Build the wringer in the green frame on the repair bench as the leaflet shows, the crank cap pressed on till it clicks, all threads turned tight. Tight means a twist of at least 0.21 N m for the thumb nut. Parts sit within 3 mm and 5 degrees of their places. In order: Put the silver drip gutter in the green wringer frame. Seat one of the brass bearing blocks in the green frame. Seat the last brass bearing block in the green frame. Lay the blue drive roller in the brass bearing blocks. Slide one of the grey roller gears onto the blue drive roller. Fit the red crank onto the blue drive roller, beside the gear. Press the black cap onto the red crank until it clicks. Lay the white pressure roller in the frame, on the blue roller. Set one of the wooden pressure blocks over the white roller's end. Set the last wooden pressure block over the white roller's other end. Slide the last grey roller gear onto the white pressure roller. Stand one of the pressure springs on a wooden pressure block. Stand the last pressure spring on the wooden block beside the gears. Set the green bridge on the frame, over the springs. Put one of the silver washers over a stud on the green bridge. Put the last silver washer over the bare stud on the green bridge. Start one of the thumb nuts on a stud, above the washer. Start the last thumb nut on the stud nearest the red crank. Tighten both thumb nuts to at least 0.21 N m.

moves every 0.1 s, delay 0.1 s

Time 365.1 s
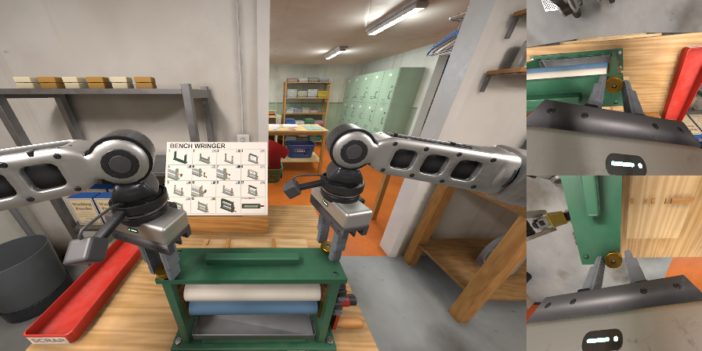C525 R532572311500600500463500593037e601528292 L455572299500600500414500550031e392525264 E487525

R500500500500445500500 L500500500500509499500
R500500500500445500500 L500500500500480499500
R500500500500445500500 L500500500500459500500e499495498
R500500500500445500500 L500500500500449500500
R500500500500445500500e501501500 L500500500500447500500e500492498
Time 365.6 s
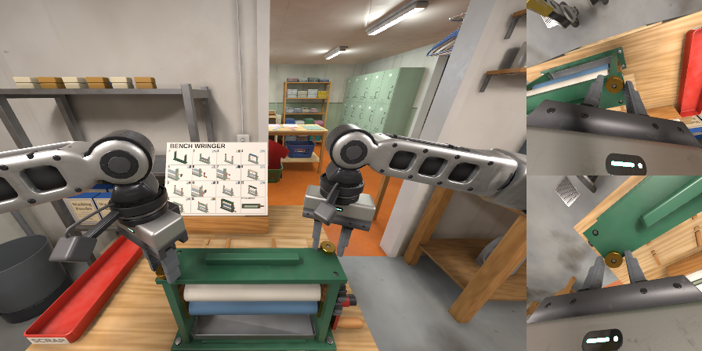C525 R532572311500600500402500517037e601530292 L455572299500600500405500532037e392524264 E487525

R500500500500445500500 L500500500500447500500
R500500500500445500500 L500500500500447500500
R500501500500445500500 L500500500499447500500e501494499
R500500500500445500500 L500500500499447500500
R500500500500445500500e500501500 L500500500500447500500
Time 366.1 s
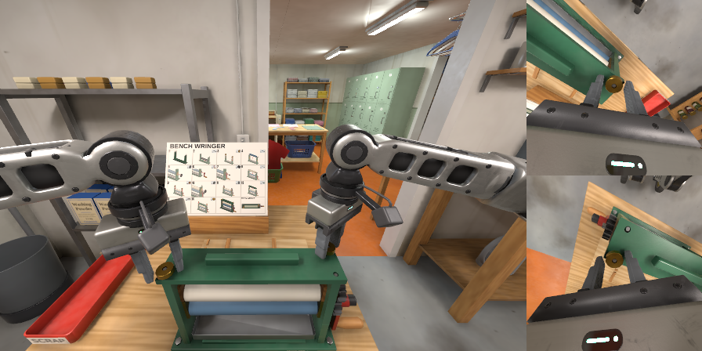C525 R532572311500600500434500425037e600531293 L455572299500600500421500439037e392521263 E487525

R500500500500445500500 L500500500500447500500e501492498
R500500500500445500500 L500500500500447500500
R500500500500445500500 L500500500500447500500
R500500500500446500500 L500500500499447500500e502492499
R500500500500449500463 L500499500499447500500
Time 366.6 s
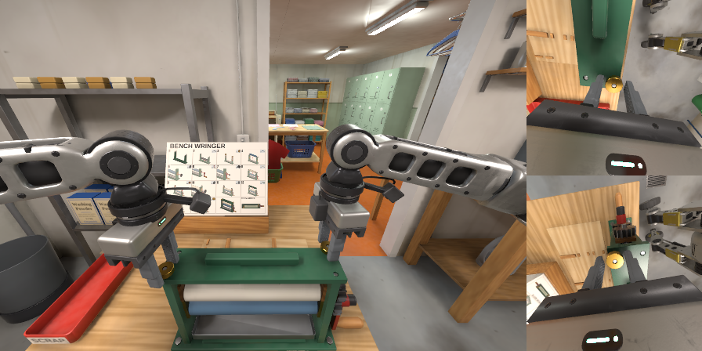C525 R532572311500600500529500404037e600533293 L455572299501600500507500400037e392517262 E487525

R500500500500468500500 L500500500500447500500
R500500500500492500500 L500500500500451500463e502492498
R500500501501519500500 L500500500500469500500
R500500501501540500500e500495499 L500500500500492500500
R500500501500550500500 L500500500500521500500
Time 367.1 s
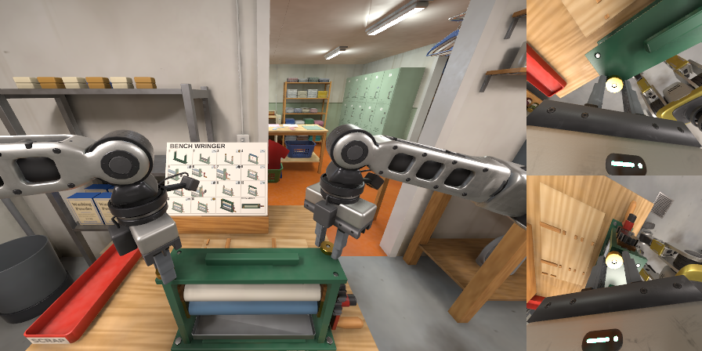C525 R532572311500600500546500411029e600532293 L455572299500600500574500433029e393514261 E487525

R500500501500552500500 L500500500500544500500
R500500501500552500500 L500500500500554500500e499507502
R500500501500552500500 L500500500500556500500
R500500501500552500500 L500500500500556500500
R500500501500552500500e501495499 L500500500500556500500e500506502
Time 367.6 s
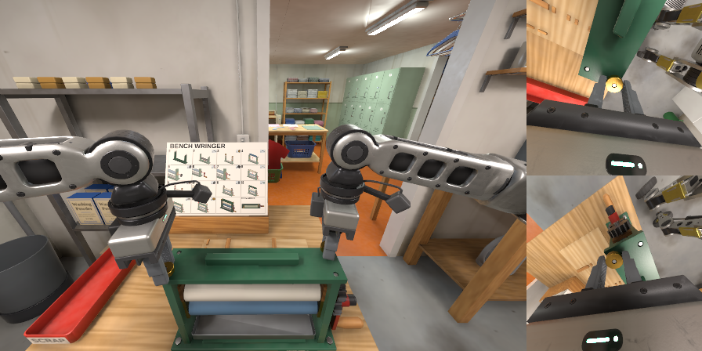C525 R532572311500600500464500407029e600532293 L455572299500600500510500401029e392517262 E487525

R500500501500552500500 L500500500500556500500
R500500501500552500500 L500500500500552500500
R500500501500552500500 L500500499500533500500
R500500501501549500500
R500500501501531500500
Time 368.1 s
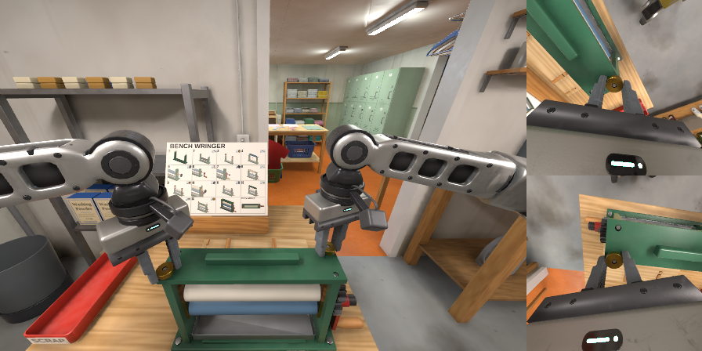C525 R532572311500600499403500475029e601530292 L455572299500600500429500430029e392521263 E487525

hold
R500500501500503500500
hold
hold
R500500501501512500500 L500500499500511500500
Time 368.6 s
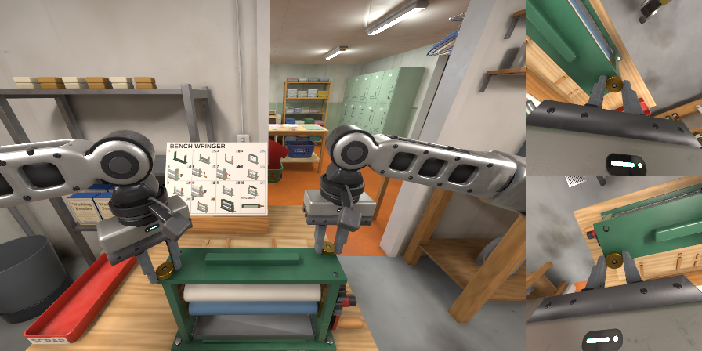C525 R532572311500600500400500502029e601530292 L455572299500600500427500431029e392521263 E487525

R500500501501521500500e501496499 L500500499500521500500e500500500
R500500501500516500500 L500500499500516500500
R500500501500507500500 L500500499500506500500
hold
hold
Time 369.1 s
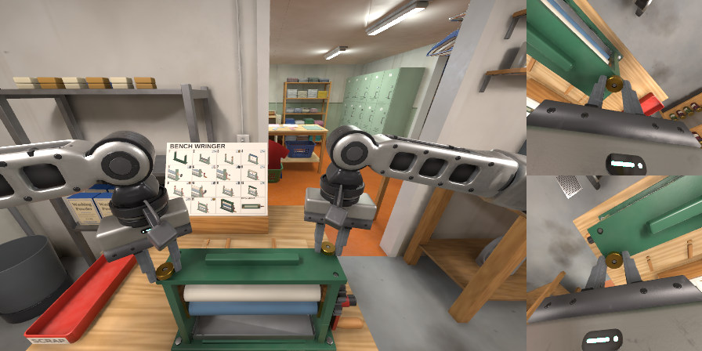C525 R532573311500600500403500523029e601529292 L455572299500600500415500448029e392522263 E487525

R500500501501510500500 L500500499500509500500
R500500501500518500500 L500500499500518500500
R500500501500514500500 L500500499500514500500
hold
hold
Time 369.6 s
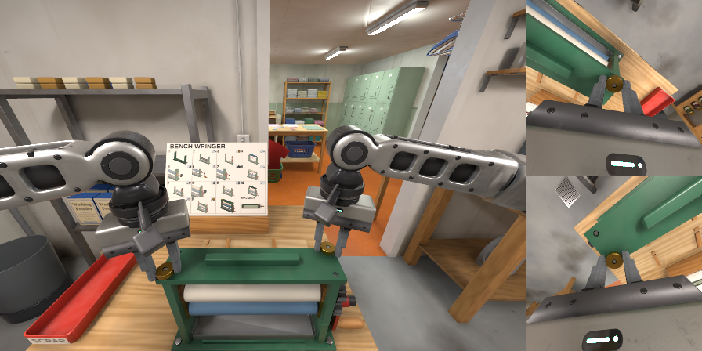C525 R532573311500600499408500538029e601529292 L455572299500600500407500464029e392523264 E487525

L500500499500508500500
L500500499500516500500
L500500499499512500500
hold
L500500499500501500500
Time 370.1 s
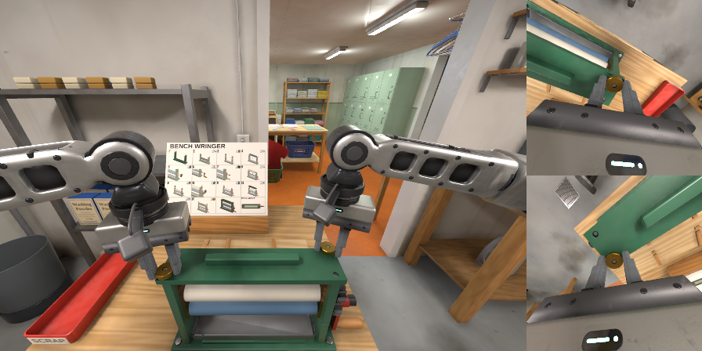C525 R532573311500600499408500539029e601529292 L455572299500600500403500478029e392523264 E487525

hold
hold
R500500501501524500500 L500500499499523500500e500500500
R500500501501544500500 L500500499500543500500
R500500501500534500500 L500500499500533500500
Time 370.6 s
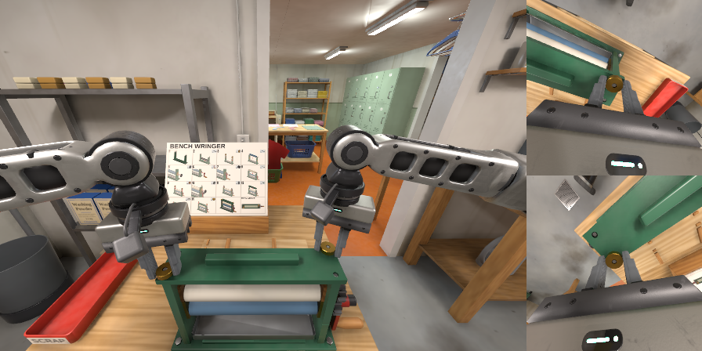C525 R532573311500600500413500550029e601529292 L455572299500600500400500490029e392523264 E487525

L500500500500513500500
R500500500500502500500
hold
hold
R499500500500500500512 L500500500500500500511
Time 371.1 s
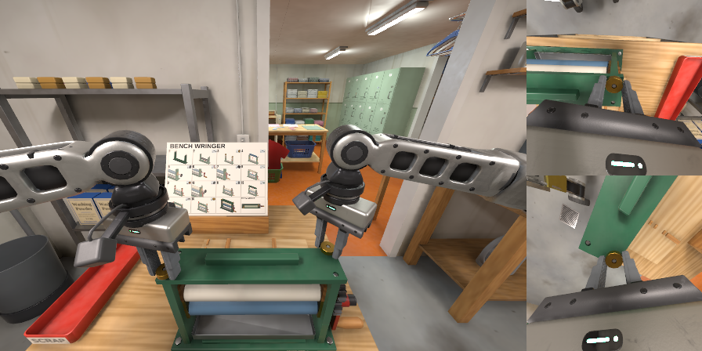C525 R532573311500600500432500573028e601529292 L455572299500600500402500520029e392524264 E487525

hold
hold
hold
R501498500 L500499500
R501491500 L500491500
R501481500 L499480499
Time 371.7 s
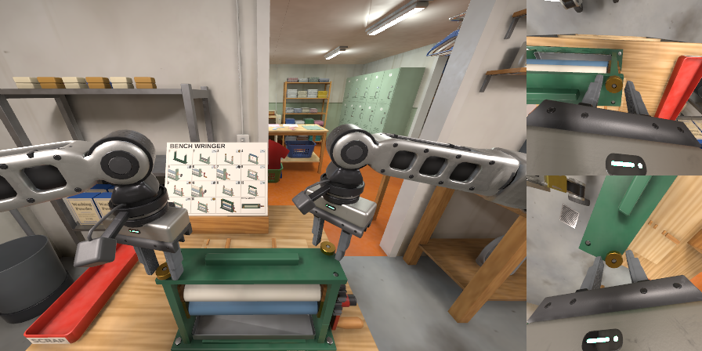C525 R532571311500600500432500573040e601528292 L455571299500600500402500520040e392524264 E487525

R508471495 L494470493
R517467489e512487486 L485467485e488485483
R531475480 L475475474e479490472
R541486474 L467486465e471499462
R540494475 L468494465e473505462
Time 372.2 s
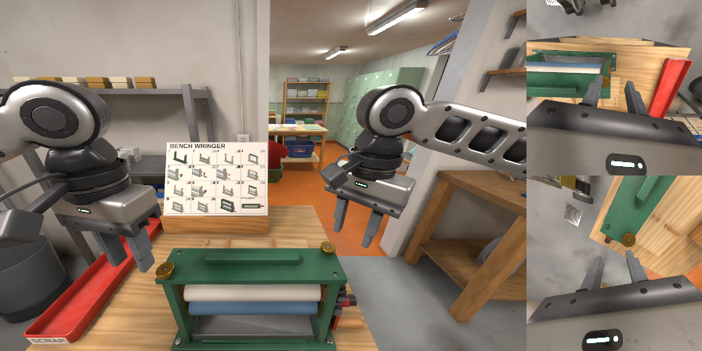C525 R544558304500600500432500573040e610525282 L445558289500600500402500520040e384519253 E487525

R533496479 L473497471e479506467
R523498486 L481498481e486504476
R514499492 L489499489
R507500496 L495500495
hold
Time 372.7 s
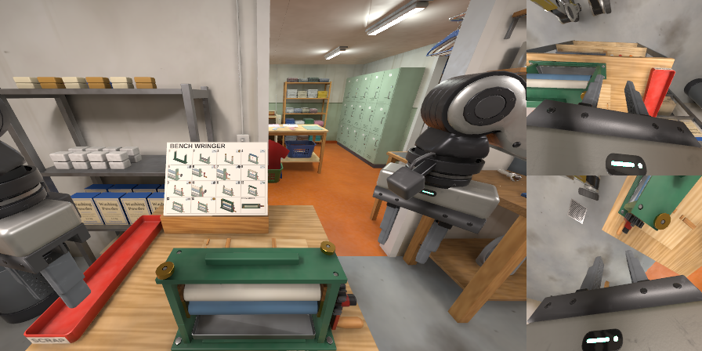C525 R555557297500600500432500573040e617529271 L436556279500600500402500520040e377521242 E487525

hold
hold
hold
hold
hold
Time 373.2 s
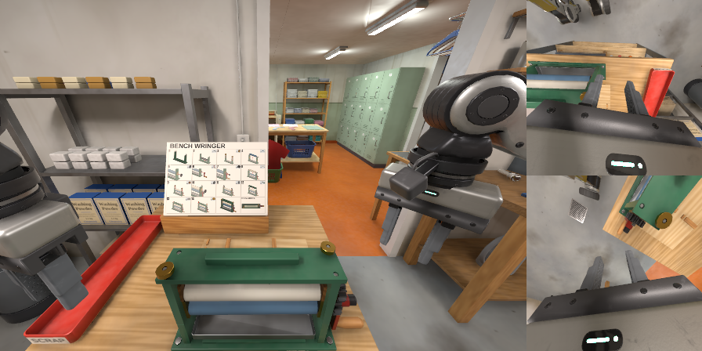C525 R555557297500600500432500573040e617529271 L436556279500600500402500520040e377521242 E487525

hold
hold
hold
hold
hold
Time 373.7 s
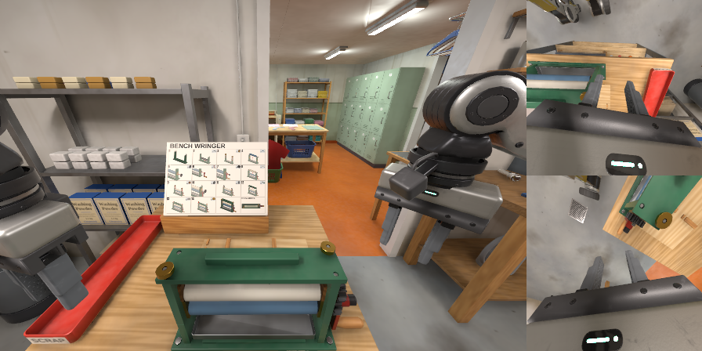C525 R555557297500600500432500573040e617529271 L436556279500600500402500520040e377521242 E487525

done
